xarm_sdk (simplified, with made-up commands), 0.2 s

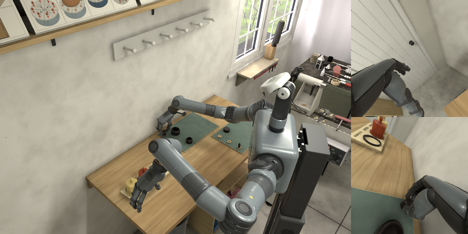R 642 -409 929, 0 0 -100, 79 61 0, 19, tips 17 30 123, 25 65 124, 6 65 124, -13 42 57. L 507 339 1230, 0 -1 -100, -56 -83 1, 96, tips 17 13 122, 29 -106 123, 6 -107 125, -18 -107 121. Camera 236 1042 2169, 18 -78 -60, -97 -24 2
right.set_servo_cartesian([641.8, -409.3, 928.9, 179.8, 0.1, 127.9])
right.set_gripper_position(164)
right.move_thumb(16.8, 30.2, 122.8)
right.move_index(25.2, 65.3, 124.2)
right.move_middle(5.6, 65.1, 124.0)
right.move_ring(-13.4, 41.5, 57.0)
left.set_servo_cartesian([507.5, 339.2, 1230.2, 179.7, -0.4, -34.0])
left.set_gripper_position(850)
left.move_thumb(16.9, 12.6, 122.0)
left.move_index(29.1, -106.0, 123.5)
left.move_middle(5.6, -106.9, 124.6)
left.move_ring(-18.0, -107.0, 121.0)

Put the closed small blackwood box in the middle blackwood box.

right.set_servo_cartesian([642.1, -409.4, 940.5, 179.8, 0.0, 127.9])
right.set_gripper_position(35)
right.move_thumb(17.8, 43.1, 119.7)
right.move_index(24.2, 58.3, 123.1)
right.move_middle(5.6, 58.6, 122.0)
right.move_ring(-13.3, 41.5, 56.9)
left.set_servo_cartesian([507.2, 339.1, 1230.4, 179.7, -0.4, -34.0])
